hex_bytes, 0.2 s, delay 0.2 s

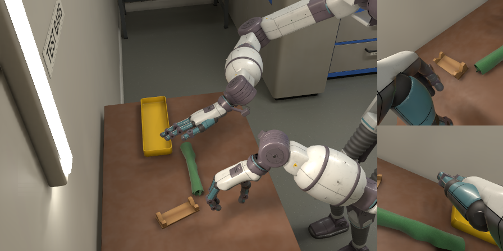R -6 997 1059, -22 95 -22, -96 -24 -10, 35, tips 72 128 91, 38 177 120, 6 190 126. L 86 986 792, 0 100 0, 99 0 15, 56, tips 21 -20 154, 30 -96 154, 6 -96 155. Base. Camera 1897, -3 65 76, 100 4 0

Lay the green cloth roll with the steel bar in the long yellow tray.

7F28037FB800800800B4F800800800800800800800800800800800800800800800876800800800800800800800800800800800800
